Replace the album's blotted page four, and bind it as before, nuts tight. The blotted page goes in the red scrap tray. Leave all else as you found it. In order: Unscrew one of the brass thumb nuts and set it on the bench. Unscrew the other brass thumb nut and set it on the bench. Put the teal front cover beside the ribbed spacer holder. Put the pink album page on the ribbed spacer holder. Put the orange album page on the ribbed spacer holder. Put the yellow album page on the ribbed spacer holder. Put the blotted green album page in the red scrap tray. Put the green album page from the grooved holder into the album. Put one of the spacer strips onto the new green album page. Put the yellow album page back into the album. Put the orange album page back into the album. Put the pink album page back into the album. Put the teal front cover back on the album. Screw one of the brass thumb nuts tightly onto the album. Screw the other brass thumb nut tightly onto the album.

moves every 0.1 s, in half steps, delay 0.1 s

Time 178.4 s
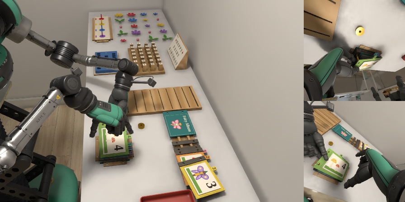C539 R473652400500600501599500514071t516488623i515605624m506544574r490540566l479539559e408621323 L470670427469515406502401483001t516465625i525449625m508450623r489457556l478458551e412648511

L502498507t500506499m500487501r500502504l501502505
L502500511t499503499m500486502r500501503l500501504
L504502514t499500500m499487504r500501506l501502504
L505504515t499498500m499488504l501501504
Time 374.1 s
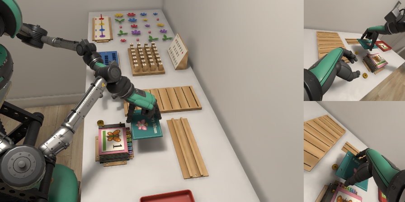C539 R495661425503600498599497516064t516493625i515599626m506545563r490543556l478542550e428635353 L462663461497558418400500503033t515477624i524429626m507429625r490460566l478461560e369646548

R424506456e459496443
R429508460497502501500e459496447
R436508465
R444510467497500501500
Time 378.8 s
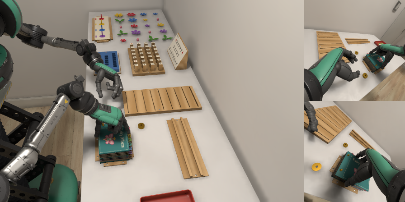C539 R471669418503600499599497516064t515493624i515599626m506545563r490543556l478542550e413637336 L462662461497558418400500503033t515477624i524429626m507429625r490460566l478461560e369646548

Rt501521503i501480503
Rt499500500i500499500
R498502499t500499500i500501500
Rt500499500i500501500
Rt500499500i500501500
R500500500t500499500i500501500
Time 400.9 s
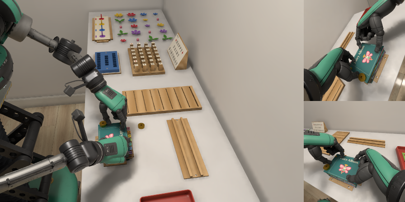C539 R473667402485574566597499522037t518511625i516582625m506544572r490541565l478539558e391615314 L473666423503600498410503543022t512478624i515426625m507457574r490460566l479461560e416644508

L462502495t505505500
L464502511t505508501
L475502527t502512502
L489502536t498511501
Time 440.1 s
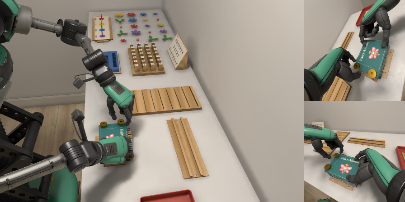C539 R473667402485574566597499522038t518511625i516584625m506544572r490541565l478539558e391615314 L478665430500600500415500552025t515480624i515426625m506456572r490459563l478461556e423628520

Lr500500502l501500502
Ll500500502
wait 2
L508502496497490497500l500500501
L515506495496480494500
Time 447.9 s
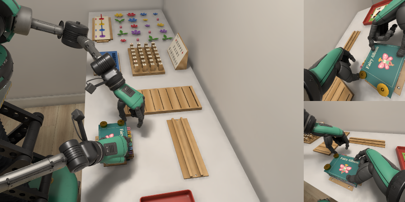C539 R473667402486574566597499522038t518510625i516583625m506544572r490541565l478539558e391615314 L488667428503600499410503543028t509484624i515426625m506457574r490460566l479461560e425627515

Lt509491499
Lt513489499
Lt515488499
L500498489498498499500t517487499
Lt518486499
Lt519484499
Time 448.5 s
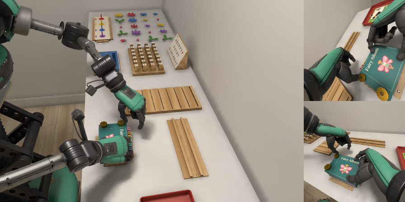C539 R473667402486574566597499522039t517510625i516584625m506544572r490541565l478539558e391615314 L489667427503600499410503543030t507486624i515426625m506457574r490460566l479461560e426627513

Lt520483499
Lt521482498
Lt522482498
Lt522481497
Lt523480497
Lt523479496
Lt524478496
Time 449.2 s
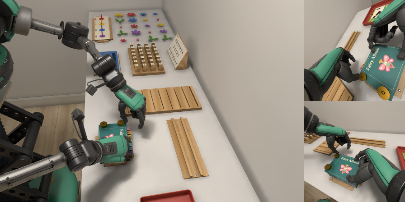C539 R473667402486574565597499522039t517510625i516584625m506544572r490541565l478539558e391615314 L489667428503600500410503544029t510485624i515426625m506457574r490460566l479461560e426627513

Lt524478495
Lt525477495
Lt525476494
hold
Lt525475493
Lt526474493
Lt526474492
Lt526473492
hold
L498498482t525473491
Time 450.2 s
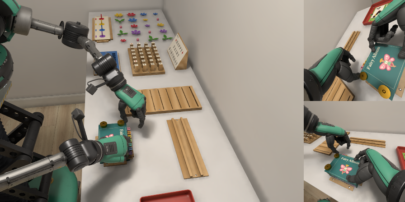C539 R473667403485574565597499522039t517510625i516584625m506544572r490541565l478539558e391615314 L489667428502600500410502544027t513484624i515426625m506457574r490460566l479461560e426627513

L498498489t525472491
L496498482
L498498470t521473491
L499498468
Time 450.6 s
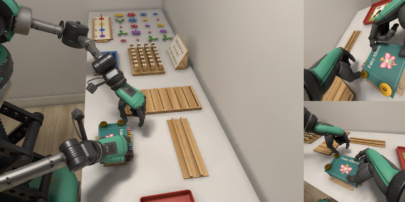C539 R473667402486574565597499522039t517510625i516584625m506544572r490541565l478539558e391615314 L488666429503600500410502544025t516481624i515426625m506457574r490460566l479461560e425627514

L498500470t521473492
L497500471t521473492
Lt521474492
L498500476t522474493
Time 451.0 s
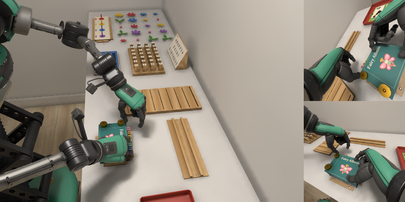C539 R473667402486574565597499522039t517510625i516584625m506544572r490541565l478539558e391615314 L489666428502600500410502544026t514483624i515426625m506457574r490460566l479461560e426627513

L501500490t522474493
L505500504t522475493
L506500502
L503498491t515477493
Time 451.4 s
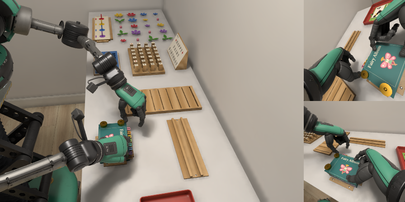C539 R473667402486574566597499522039t518510625i516584625m506544572r490541565l478539558e391615314 L489666431502600500410502544024t521481625i515426625m506457574r490460566l479461560e425627516

L501498473t512478494
L500498460t511478494
L495500456t512477494
L489502460t515476494
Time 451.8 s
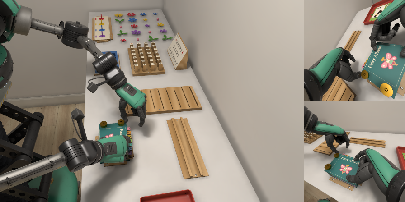C539 R473667402486574565597499522039t518510625i516584625m506544572r490541565l478539558e391615314 L489666429502600500410502544027t516483625i515426625m506457574r490460566l479461560e425627514

L481502464
L472502467
L464502477e496504505
L459500485t527479495
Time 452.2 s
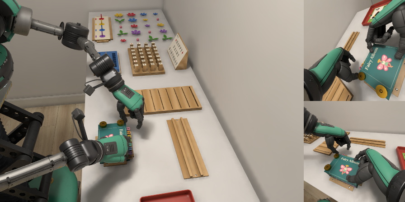C539 R473667402485574565597499522039t517509625i516582625m506544572r490541565l478539558e391614314 L486666427503600500410503544021t505478623i515426625m506457574r490460566l479461560e425628514

L465500498t527487496
L483502524t500510503
L496502524t487518505
Lt485518504
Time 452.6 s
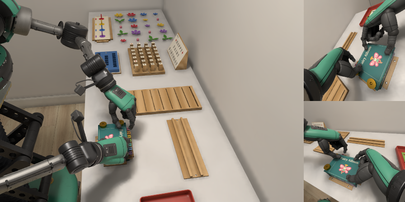C539 R473667401486574566597499522038t518511625i516584625m506544572r490541565l478539558e391615314 L480666427503600498410504543008t529464621i515426625m506457574r490460566l479461560e423629518

L502502505t489517503
Lt488514501
Lt487509500
Lt489504500
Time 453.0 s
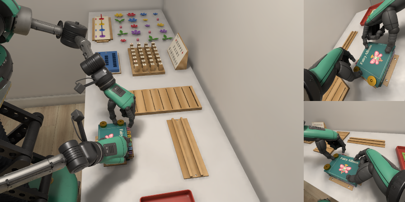C539 R473667402486574566597499522038t518511625i516584625m506544572r490541565l478539558e391615314 L480666428503600498410504543026t520482625i515426625m506457574r490460566l479461560e423629518

L496500486t498498500
L491498471503502499500t503495500i500502500
L490486475512506489500t505493500i500503500
L493474491524512479500t503494500
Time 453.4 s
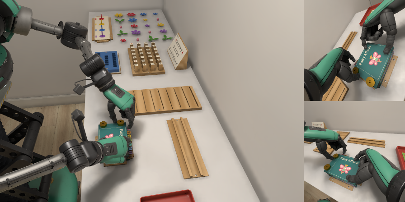C539 R473667402486574566597499522038t518510625i516583625m506544572r490541565l478539558e391615314 L479666425504600500410504544026t513483624i515426625m506457574r490460566l479461560e425628515

L493476502537518468500i500503500r500500499
L490488505544522460500t501499500i500501500
L490494505547524457500t500498500i500503500e516468484
L491496507549524458500t500499500i499500500e516466484
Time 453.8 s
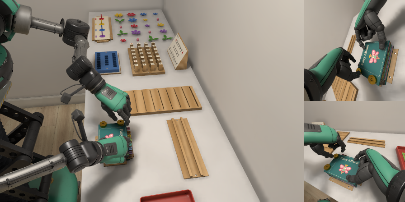C539 R473667402486574566597499522038t518510625i516583625m506544572r490541565l478539558e391615314 L478662426530592525419511558020t515478624i515429625m506457574r490460566l479461560e428622512

L491496507549522458500i500499500r500500501
L491498507546522461500i500499500
L494498506530514475500
hold
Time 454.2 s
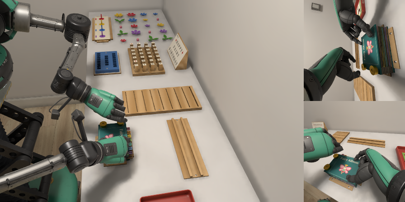C539 R473667402486574566597499522038t518510625i516583625m506544572r490541565l478539558e391615314 L477660429560566545433510574020t515477624i515429625m506457574r490460566l479461560e430617509

hold
hold
hold
L501524498500502500500
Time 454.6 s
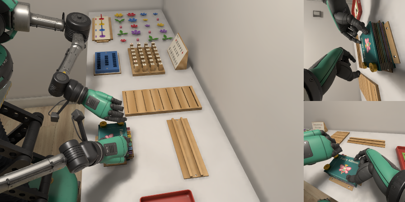C539 R473667402486574566597499522038t518510625i516583625m506544572r490541565l478539558e391615314 L477659429561564546434509575020t515477624i515429625m506457574r490460566l479461560e430617509

L500544500
L500542500502502501500
L500528500
L500516500
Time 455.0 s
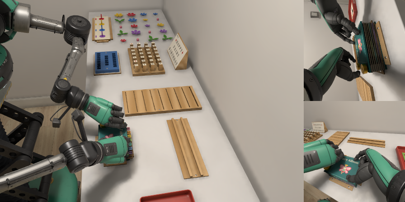C539 R473667402486574566597499522038t518510625i516583625m506544572r490541565l478539558e391615314 L477667429562564546435508576020t515477624i515429625m506457574r490460566l479461560e429621508

hold
hold
Lt500497500
Lt500492500
Lt500488500
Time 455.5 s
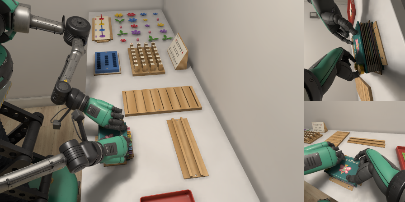C539 R473667402486574566597499522038t518510625i516583625m506544572r490541565l478539558e391615314 L477668429562564546435508576017t515475624i515429625m506457574r490460566l479461560e429621508

Lt500494500i500501500
Lt501495498i501509499m500500499r500500499l500500499
Lt502486494i503519495m500500497r500500497l501500497
Lt503475490i504528490
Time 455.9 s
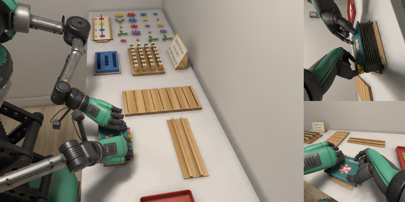C539 R473667402485574566597499522038t518510625i516583625m506544572r490541565l478539558e391615314 L477668429562564546435508575013t515472624i515431625m506457573r490460565l479461559e429621508

Lt502473490i504526490m500500497r500500497
Lt502473490i504526491m500500497r500500497l501500497
Li504524491m500500497
Lt502474490i504524491m500500497r500500497
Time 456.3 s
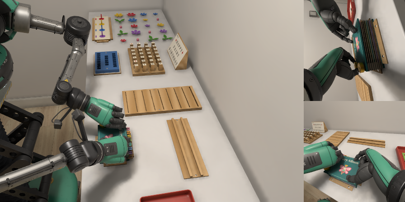C539 R473667402485574566597499522038t517510625i516583625m506544572r490541565l478539558e391615314 L478668430562564547434508575006t515468623i515437624m507457569r491460562l480461555e429621509

Lm500500497r500500497l500500498
Lm500500497l500500498
Lm500500497r499499497
Ll500499498
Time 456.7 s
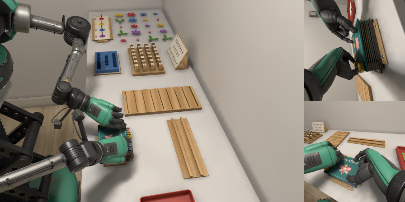C539 R473667402485574566597499522038t517510625i516583625m506544572r490541565l478539558e391615314 L478668430562564547434508575006t515468623i515437625m507457566r491460559l479461553e429621509

Lm500499498
hold
L496498492499504502500r500499499l500499499
L494498494499514502500e501488515
L492500493500526500500e499482532
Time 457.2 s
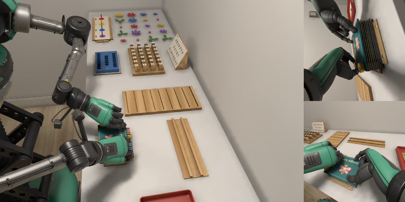C539 R473667402485574566597499522038t517510625i516582625m506544572r490541565l478539558e391615314 L478668430563564544437508577006t515468623i515437625m507456563r490458557l478459551e429620510

L491500495498532499500m500499499r500498499l500499500e494482540
L489498494497534501500
L487498493499536502500t504474489i505526489
L486500493499536502500
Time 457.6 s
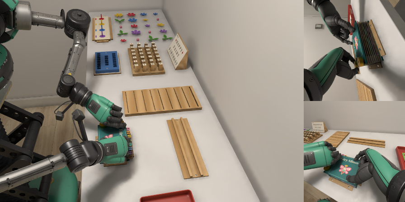C539 R474667402485574566597499522039t517509625i516582625m506544572r490541565l478539558e391614314 L478668431572563529456509589004t516465623i515437625m507455562r490457556l478458551e427616520

L486500493499536502500
L486500493499536502500t502475490
L487500495499536502500
L486500497499534502500
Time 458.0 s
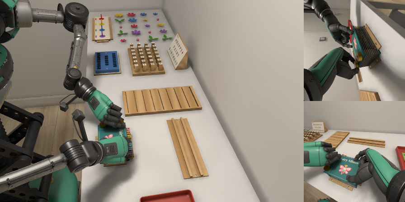C539 R474667402485574566597499522039t517509625i516582625m506544572r490541565l478539558e391615314 L478668430577563512478509597005t515466623i515437625m507455562r490457556l478458551e424613528

L486500497499534504500e490472528
L486500497499532504500e492472523
L486500497499522502500
hold
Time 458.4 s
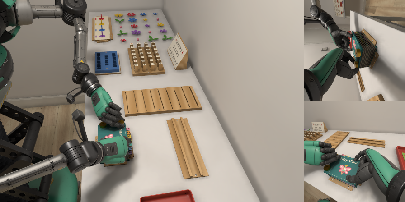C539 R474667402485574566597499522039t517509625i516582625m506544572r490541565l478539558e391615314 L478668430577564497497509600005t515466623i515437625m507455562r490457556l478458551e423608532

hold
Lt503480493i504520493
Lt501493498i501507498
Lt500501500i500499500
Li500499500
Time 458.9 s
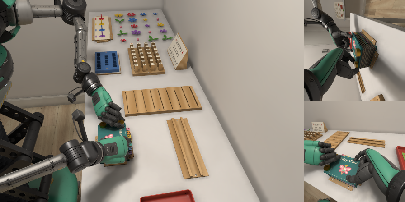C539 R474667402485574566597499522039t517509625i516582625m506544572r490541565l478539558e391615314 L478668430577564496498509600006t515467624i515436625m507455562r490457556l478458551e422608533

Lt500501500i500499500
Lt501500499i500499499
Lt501505499i500495499m500501502r500501501l500501501
Lt502508500i500492500m500501506r500500503
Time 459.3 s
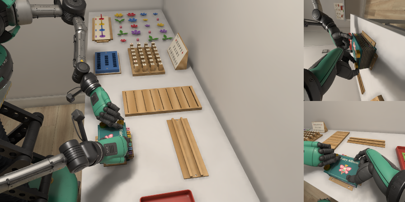C539 R473667402485574566597499522038t518510625i516583625m506544572r490541565l478539558e391615314 L477668430577564496498509600011t513470624i515434625m507455562r490457556l478458551e422608533

Lt502509500r500501505l501502505
Lt501505501i500498501m500500506r500503505l501501503
L502500501500498500500t500501500i500502500m499500506r500502506l500501503
L501498496502480501500r500500503l500501504
